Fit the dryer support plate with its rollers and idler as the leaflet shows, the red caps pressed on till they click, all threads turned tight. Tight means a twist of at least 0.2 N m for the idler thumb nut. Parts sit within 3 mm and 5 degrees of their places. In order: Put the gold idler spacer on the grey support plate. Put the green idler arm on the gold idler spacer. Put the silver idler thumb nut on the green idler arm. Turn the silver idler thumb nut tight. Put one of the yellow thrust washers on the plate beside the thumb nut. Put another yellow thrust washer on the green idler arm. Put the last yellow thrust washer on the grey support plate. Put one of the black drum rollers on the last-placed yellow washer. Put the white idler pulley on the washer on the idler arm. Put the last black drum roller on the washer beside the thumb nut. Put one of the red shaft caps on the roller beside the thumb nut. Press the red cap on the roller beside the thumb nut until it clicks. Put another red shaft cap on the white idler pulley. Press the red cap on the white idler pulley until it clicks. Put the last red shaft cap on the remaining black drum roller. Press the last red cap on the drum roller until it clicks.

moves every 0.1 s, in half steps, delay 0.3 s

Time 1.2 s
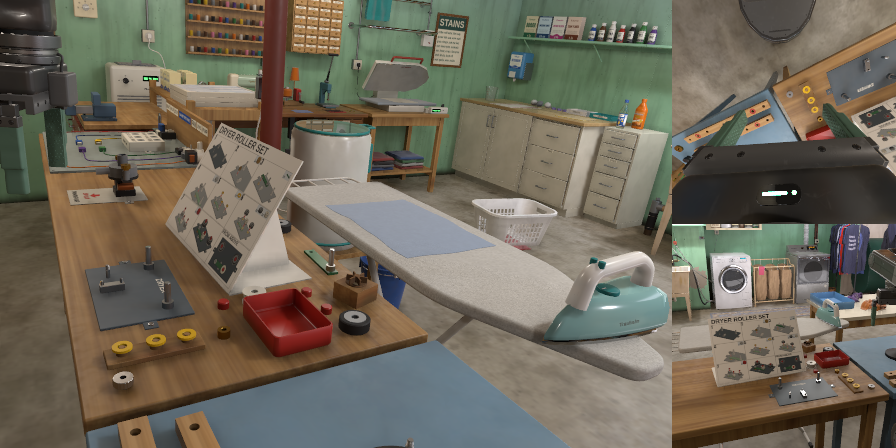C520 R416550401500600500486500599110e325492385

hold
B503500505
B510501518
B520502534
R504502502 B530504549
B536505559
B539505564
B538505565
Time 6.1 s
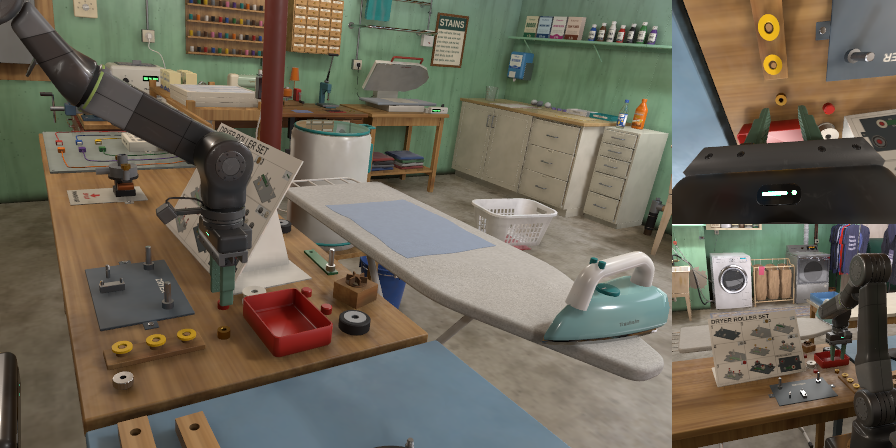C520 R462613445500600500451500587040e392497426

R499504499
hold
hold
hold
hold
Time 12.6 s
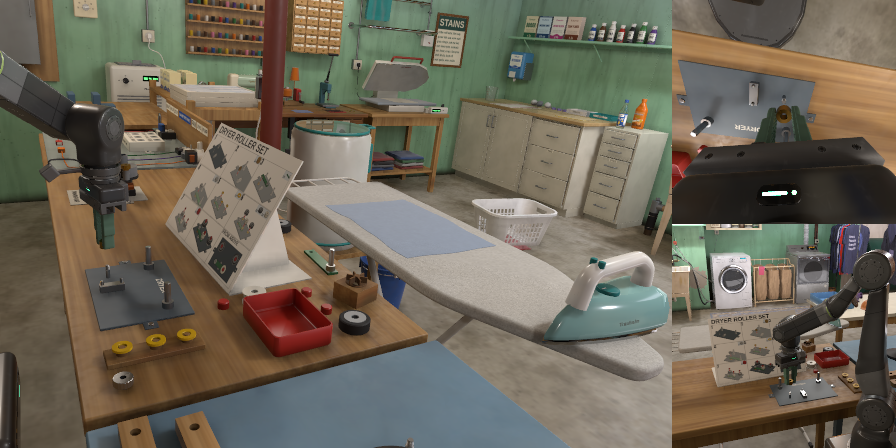C520 R396610488500600500431500573021e364493424

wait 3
R501500499
hold
hold
R501518499
R501536499
R500540497
R500536497
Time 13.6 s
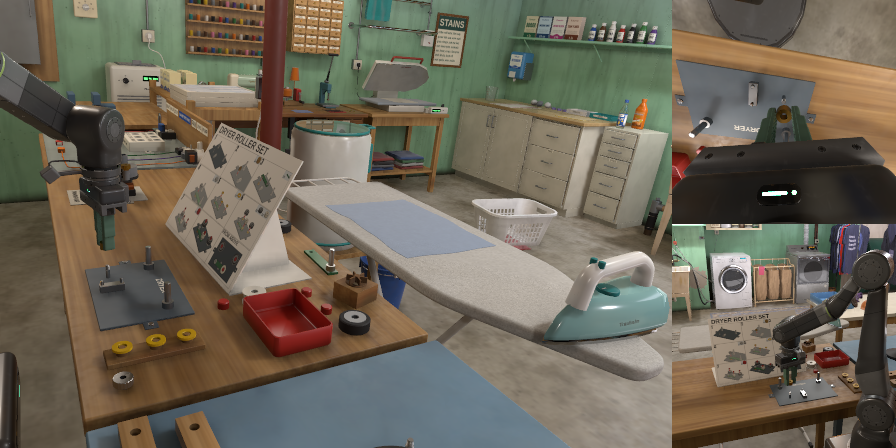C520 R396611488500600500431500573021e365493426

R500534497
R501534499
R500532500
R500526500
R500514497
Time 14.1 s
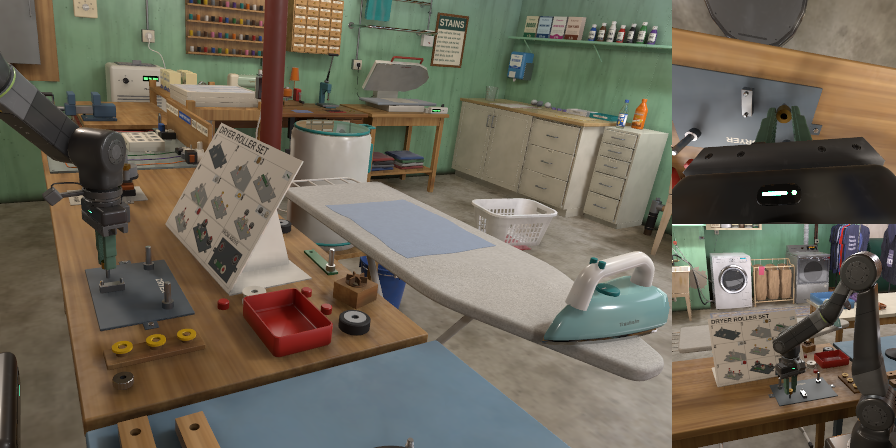C520 R396622488500600500431500573021e367495434

hold
hold
hold
R500498500500500500512
hold
hold
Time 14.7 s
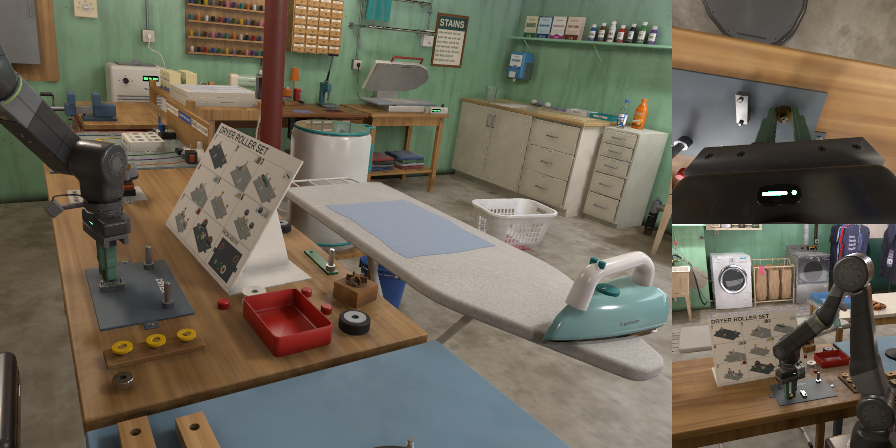C520 R396626488500600500431500573021e367495437

R500500497
hold
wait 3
R500478500
R500452500
R501426499500504500500
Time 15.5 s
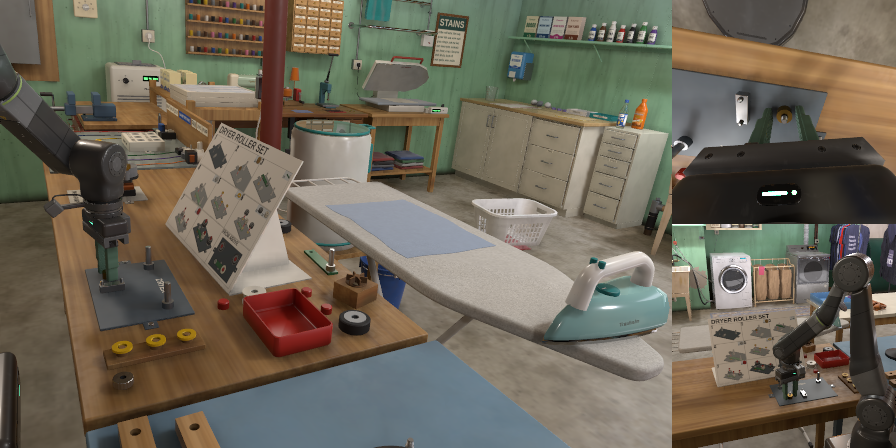C520 R396626488500600500431500573033e367495437

R510410499500510503500
R534416505494528511500
R557432513488548519511
R568444519486558523500
R570444521489560523500
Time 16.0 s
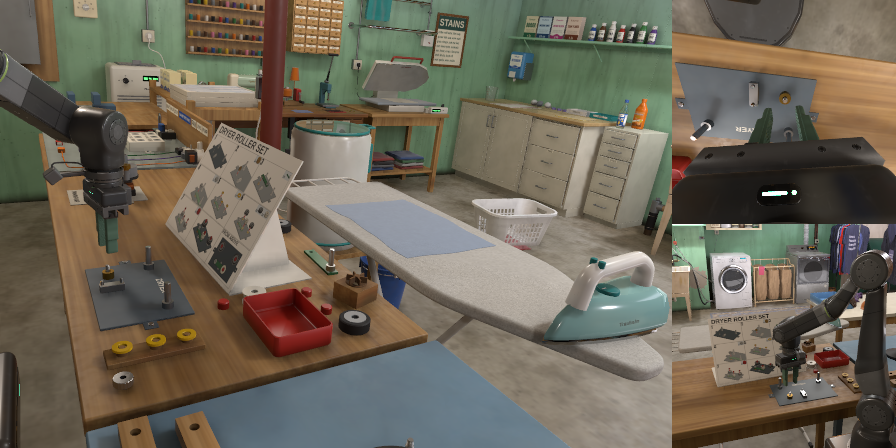C520 R399606489497600498440499580033e365493425

R568444519492560524500
R567444521496560525500
R568444522499558525500
R568444525501558526500
R568444525504560526500
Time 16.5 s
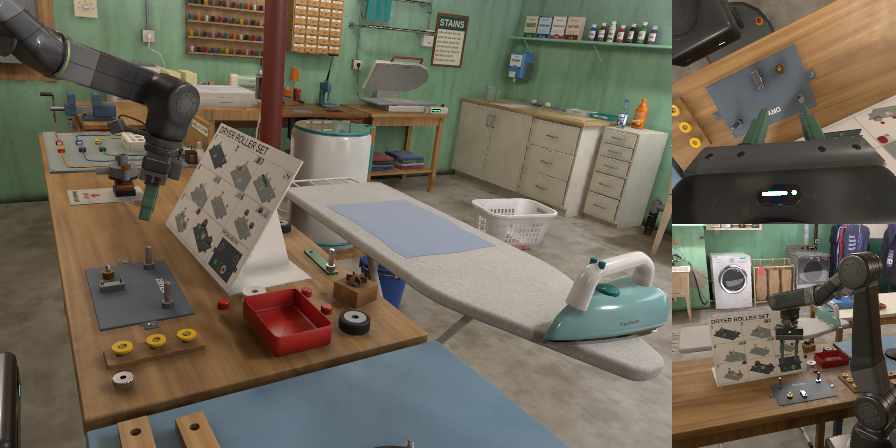C520 R418590495471596498493499600044e377496434

R569442527509560525500
R571442528510560523500
R571440528513560523500
R573442528516560521500
R576440528519558518500
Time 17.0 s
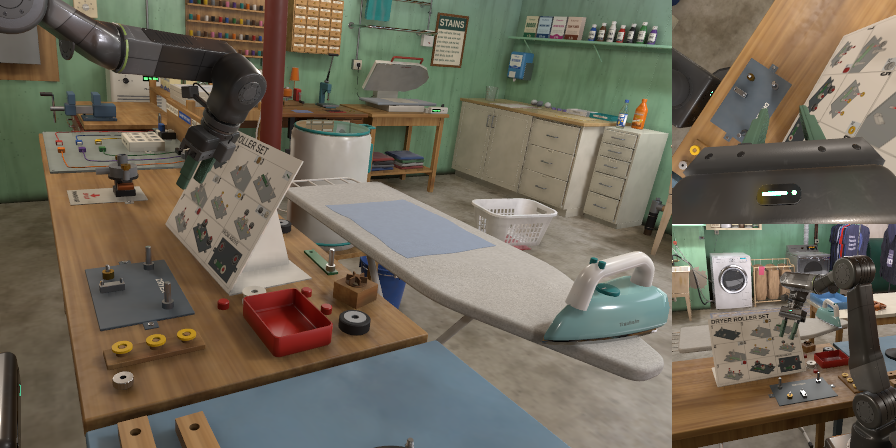C520 R438574503455586525548500588044e390499437

R576440528522558515500
R579442529519556512500
R583452527512534508500
R591468526
R598486528501502499500
